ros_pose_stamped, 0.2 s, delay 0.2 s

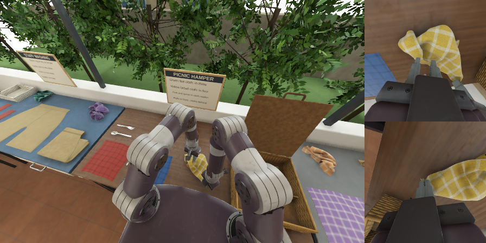R 261 -73 74, 0 0 -100, 71 71 0, 3. L 395 47 92, -9 -11 -99, -28 -95 13, 27. Base. Head 15 48. Camera 19 21 878, 64 17 -74, 26 -97 0
right_pose: {position: {x: 0.2614, y: -0.0731, z: 0.0742}, orientation: {x: -0.383, y: -0.924, z: 0.000, w: 0.002}}
right_gripper: {position: 0.0027}
left_pose: {position: {x: 0.3950, y: 0.0466, z: 0.0923}, orientation: {x: 0.987, y: -0.143, z: -0.035, w: 0.058}}
left_gripper: {position: 0.0270}
base: {forward: 0.0000, left: 0.0000, turn_left: 0.000}
head: {pan: 0.262, tilt: 0.839}

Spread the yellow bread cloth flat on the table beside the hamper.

right_pose: {position: {x: 0.2611, y: -0.0733, z: 0.0742}, orientation: {x: -0.383, y: -0.924, z: 0.000, w: 0.002}}
right_gripper: {position: 0.0056}
left_pose: {position: {x: 0.4214, y: 0.0648, z: 0.0904}, orientation: {x: 0.999, y: 0.013, z: -0.024, w: 0.026}}
left_gripper: {position: 0.0320}
